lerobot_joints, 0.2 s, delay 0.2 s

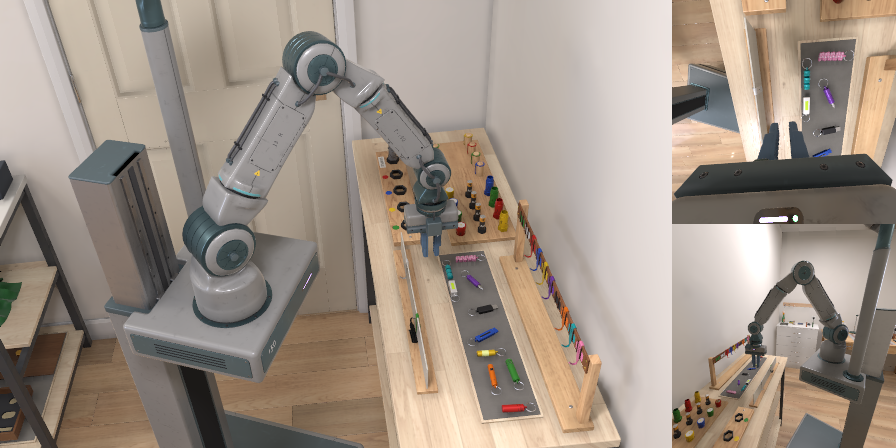R joints -52 34 -14 115 15 33 93, 409 296 139, 0 0 -100, 91 40 0, 14. Torso joints 591. Base. Camera 685 -926 1218, -30 73 -62, 94 32 -7
{"j1.pos": -51.9, "j2.pos": 34.0, "j3.pos": -14.4, "j4.pos": 114.8, "j5.pos": 15.1, "j6.pos": 32.7, "j7.pos": 93.4, "grip.pos": 13, "t1.pos": 591.4, "forward.pos": 0.0, "left.pos": 0.0, "turn_left.pos": 0.0}

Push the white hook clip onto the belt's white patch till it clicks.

{"j1.pos": -58.9, "j2.pos": 34.3, "j3.pos": -13.0, "j4.pos": 120.8, "j5.pos": 17.0, "j6.pos": 26.4, "j7.pos": 99.0, "grip.pos": 13, "t1.pos": 591.4, "forward.pos": 0.0, "left.pos": 0.0, "turn_left.pos": 0.0}
